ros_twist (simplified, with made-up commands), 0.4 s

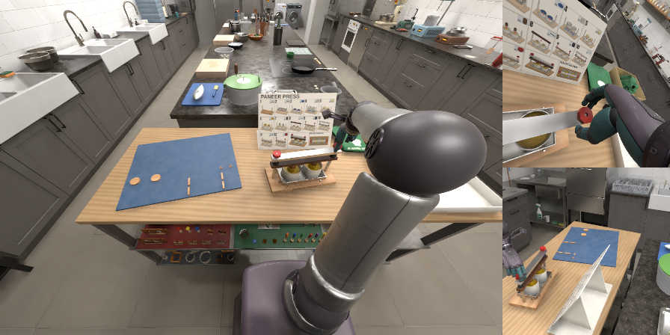R 572 -218 1040, -2 1 -100, 89 -45 -2, 42, tips 16 18 124, 24 76 126, 7 75 126, -10 40 65, -21 39 59. Base. Head 0 48. Camera 21 153 1511, 67 0 -74, 0 -100 0

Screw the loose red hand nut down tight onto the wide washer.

twist: {linear: {x: 0.002, y: 0.000, z: 0.000}, angular: {x: -0.01, y: 0.00, z: 1.69}}
gripper: {position: 0.042}
thumb: {thumb_x: 0.000, thumb_y: 0.000, thumb_z: 0.000}
index: {index_x: 0.000, index_y: 0.000, index_z: 0.000}
middle: {middle_x: 0.000, middle_y: 0.000, middle_z: 0.000}
ring: {ring_x: 0.000, ring_y: 0.000, ring_z: 0.003}
little: {little_x: 0.000, little_y: 0.000, little_z: 0.000}
cmd_vel: {linear: {x: 0.000, y: 0.000}, angular: {z: 0.000}}
head: {pan: 0.00, tilt: 0.00}
